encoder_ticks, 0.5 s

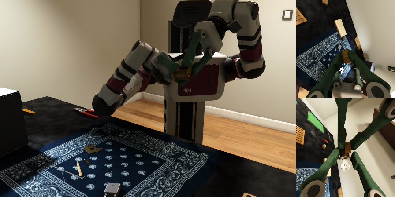R joints 51 51 130 -149 82 -14, 531 -196 288, 99 12 0, 8 -61 79, 30. L joints 100 0 54 -144 93 81, 537 -165 308, 49 -59 -64, 33 -56 76, 15. Torso joints 514. Camera 1160 -351 427, -95 12 -30, 12 99 -1
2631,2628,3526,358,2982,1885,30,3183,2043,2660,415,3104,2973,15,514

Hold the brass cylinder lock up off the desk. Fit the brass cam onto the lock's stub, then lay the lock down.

2632,2626,3525,357,2983,1885,0,3181,2042,2664,414,3106,2975,28,514
